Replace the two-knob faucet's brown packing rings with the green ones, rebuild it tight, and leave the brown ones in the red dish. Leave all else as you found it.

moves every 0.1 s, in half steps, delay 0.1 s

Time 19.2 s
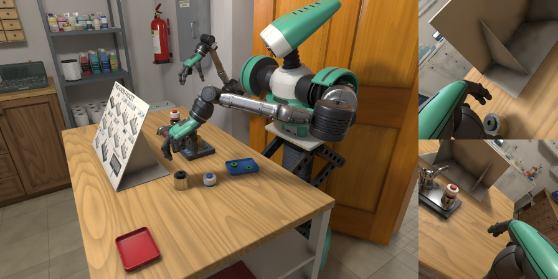C525 R475578599501600500413501450096t515488623i524605624m506606625r490540566l479539560e528600638 L474601448500600500599500515064t515493625i524413626m506414626r490460564l478460556e577564417

L516476599500526500500
L516476601500526498500l500500502
L516476601500526498500
L515478603502526500500l501500501
L514480599502524500500
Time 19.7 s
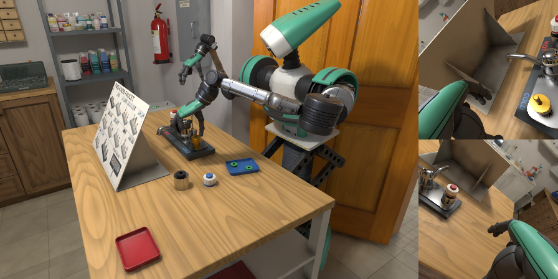C525 R475578599501600500413501451096t515488623i524605624m506606625r490540566l479539560e528600638 L479595475500600499599500490064t515493625i524413626m506414626r490460566l478460559e571560420

L515494593500524500500
L512512581500520500500
L508532549502512500500
L502540516
L500528500
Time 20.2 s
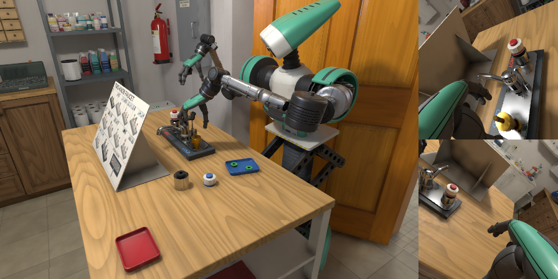C525 R475578600501600500413501451096t515488623i524605624m506606625r490540566l479539560e528600638 L482597495500600500596499473064t515493625i524413626m506414626r490460566l479460559e563560426

L502510498
hold
hold
L500520498t500498500m500503500
L500542496t500493500i499505500m500507500
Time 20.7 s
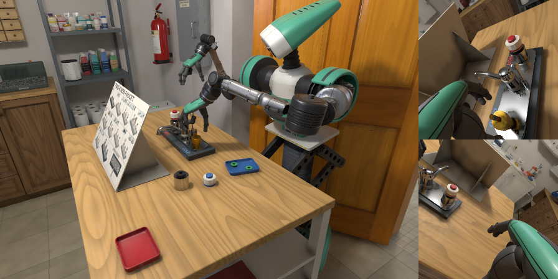C525 R475578600501600500413501451096t515488623i524605624m506606625r490540566l479539560e528600638 L482601494500600500596500473064t515493625i524413626m506415626r490460566l479460559e564563425

L500550498t500489500i499509500m500512500
L500544500t500489500i500509500m500512500
L502528500t500490500i500510500m500512500
L502510500498502500500t500490500i500513500m500506500
L500500500t500492500i500507500m500505500
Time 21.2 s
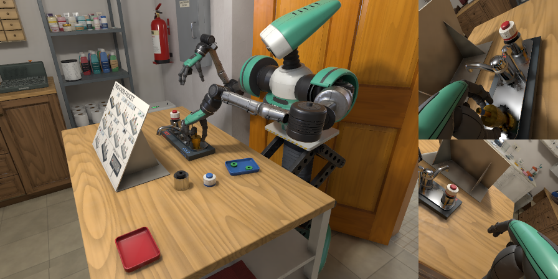C525 R475578599501600500413501451096t515488623i524605624m506606625r490540566l479539560e528601638 L482611494500600500596500473037t515480625i524425626m506430626r490460566l479460559e564567425

L500498500t500501499i500504499m500502499
Lt501488497i499507498m500508497r500500499l500500499
Lt502475492i498513496m500513495r500500497l500500497
L500498500500498500500t504465488i498518495m500517493
L500498500500482502500r500500497
L500498500500462502500t504465487i498518494m499517493r500500497l501499498
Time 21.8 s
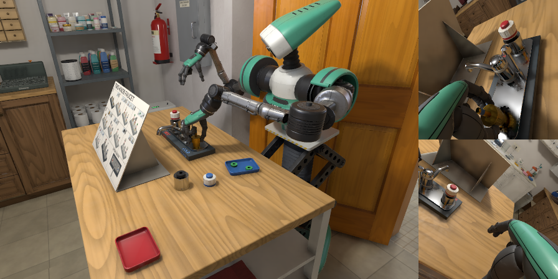C525 R475578599501600500413501451096t515488623i524605624m506606625r490540566l479539560e528601638 L482611494500600500597499475030t515477624i524431625m506433625r490460563l479460557e564567425

L500498500500454500500i497518495l501499498
L500498500500454500500t504466487i497517495r500500497l501499498
L500498500500454500500t504468488r500499497l500500498
L500498500500452500500t504470490i498515496m500515495l500500498
L500498500500452500500t504472491m501514495r500499497l500500498
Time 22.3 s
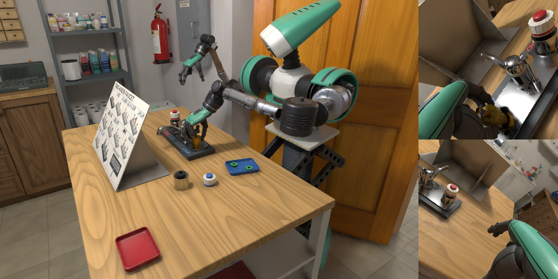C525 R475578599501600500413501451096t515488623i524605624m506606625r490540566l479539560e528600638 L483611494500600500599500517029t515476624i524431625m505433625r490460559l479459553e560565429

L498498500500454500500t503474492i498514496m501513495l500499498
L498498500500454500500t503476493i498512497m500512495r500499498
L500498500500454500500t503478494i498510497m499511496r500499499
L498498500498454500500t503480495i498509498m499510497
L498498500498456500500t503481496m500509497r500498499
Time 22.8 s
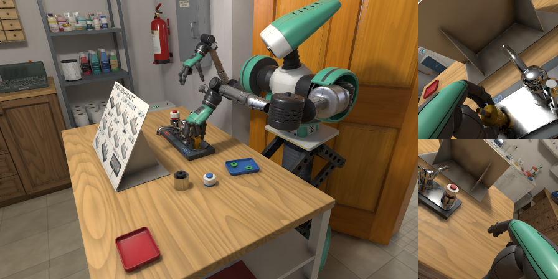C525 R475578599501600500413501451096t515488623i524605624m506606625r490540566l479539560e528600638 L483611494500600500582500557030t514477624i524431625m506433625r490459557l478458551e553564436

L500498500500472500500t504479495m500510497
Lt504477494i498510497m500510496
hold
hold
Lt503481495i499508498m500508497
L498500500500504500500t501494499i500503499m500503499
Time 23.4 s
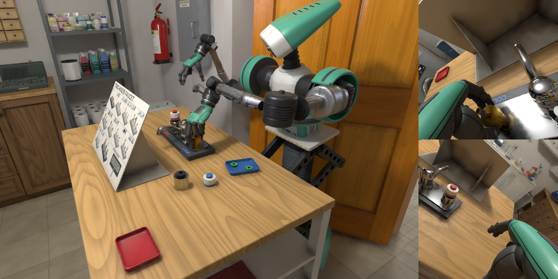C525 R475578599501600500413501450096t515488623i524605624m506606625r490540566l479539560e528600638 L483611494500600500571500570030t514478624i524431625m506433625r490457556l478458551e549563441

L500500500497516504500t500501500i500499500m500499500
L500498502495528511500t500501500i500498500
L498496502494534513500t500501500i500498500m500498500
L496496500494536513500t500502500i500497500m500498500
L496494499494538513500t500504500i500494500m500493500r500501501l500501501
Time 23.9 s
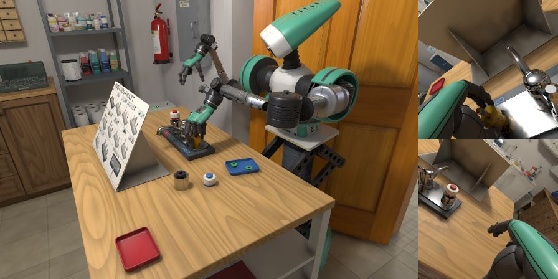C525 R475578599501600500413501450096t515488623i524605624m506606625r490540566l479539560e528601638 L482610494493600497582507556035t514481625i524430625m505431626r490457556l478458551e552563437

L496494499494538513500t500508500i500490500m500488500r500501502l500501504
L496494497496536513500t499514499i500486500m501484500r500502506l500501503
L496494499496536513500t499516499i500487500m501486500r500501504l501501506
L496494500494538513500t500508500i500491500r500503504
L496494500496534513500t501500500r500502503
